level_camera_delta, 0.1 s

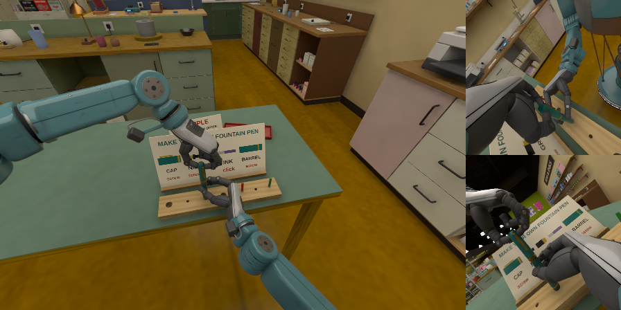R -79 440 339, -90 10 43, 42 -10 90, 10, tips 17 36 125, 22 62 127, 5 60 129. L -80 370 347, -7 100 1, -99 -7 12, 6, tips 19 -32 107, 18 -60 107, 7 -45 63. Base. Head -6 43. Camera 521, 0 68 73, 100 0 0

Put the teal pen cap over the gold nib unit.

R500500500500500500490t499514495i500494498m500492497 L501502499496553500494t499497498i501505498m500500501
